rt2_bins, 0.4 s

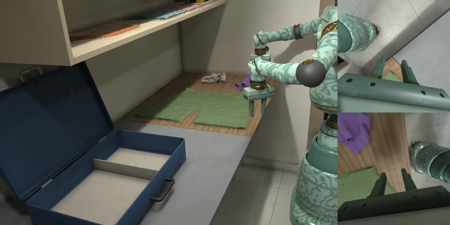R 441 -240 140, -1 0 -100, -100 0 1, 40. L 347 347 141, 0 0 -100, 82 57 0, 40. Base. Camera 104 1706 748, 41 -82 -39, -91 -41 -9

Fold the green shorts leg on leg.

0 162 136 108 128 128 126 163 157 91 109 128 127 80 163 128 128 128
